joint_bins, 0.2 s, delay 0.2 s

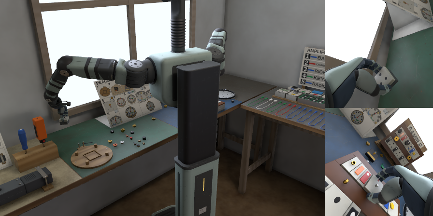R joints 118 45 -21 106 -34 15 -64, 417 -408 60, 2 -1 -100, 98 20 1, 41, tips 13 12 105, 20 65 106, 5 65 105, -8 36 47. L joints 110 55 16 70 -5 -26 -78, 541 456 110, 0 0 -100, -88 47 0, 40, tips 13 -12 104, 21 -64 105, 5 -64 105, -8 -36 47. Torso joints 813. Base. Camera -1016 710 800, 79 -46 -40, -51 -86 -2

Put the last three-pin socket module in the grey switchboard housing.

128 128 128 128 128 128 128 167 128 125 128 128 130 128 128 130 128 128 127 130 128 128 128 128 128 128 128 78 128 128 128 128 128 128 128 128 128 128 128 128 128 128 128 128
